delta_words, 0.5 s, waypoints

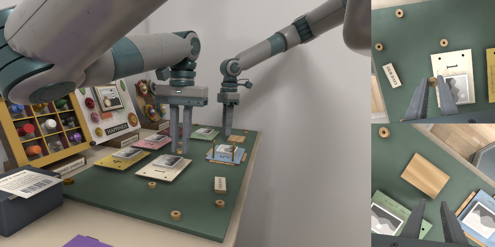R 177 237 926, 0 100 -1, 10 -1 -99, 32. L -9 199 585, 0 100 -1, -93 0 36, 19. Base. Camera 295, 1 22 98, 100 -3 0

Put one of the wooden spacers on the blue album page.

R right 23 down 2 away 128 cw 55 L right 90 up 8 away 111 tipaway 0 close 6 B500500500
